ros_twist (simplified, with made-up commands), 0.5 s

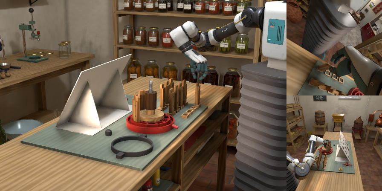R 277 -274 167, 0 0 -100, -49 87 0, 16, tips 15 31 125, 24 62 126, 6 62 126, -10 41 66, -22 39 59. Base. Camera 1549 1129 639, -54 -79 -29, -83 56 0

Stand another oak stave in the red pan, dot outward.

twist: {linear: {x: 0.002, y: -0.001, z: -0.009}, angular: {x: 0.00, y: 0.00, z: 0.00}}
gripper: {position: 0.016}
thumb: {thumb_x: 0.000, thumb_y: 0.000, thumb_z: 0.000}
index: {index_x: 0.000, index_y: 0.000, index_z: 0.000}
middle: {middle_x: 0.000, middle_y: 0.000, middle_z: 0.000}
ring: {ring_x: 0.000, ring_y: 0.000, ring_z: 0.000}
little: {little_x: 0.000, little_y: 0.000, little_z: 0.000}
cmd_vel: {linear: {x: 0.000, y: 0.000}, angular: {z: 0.000}}
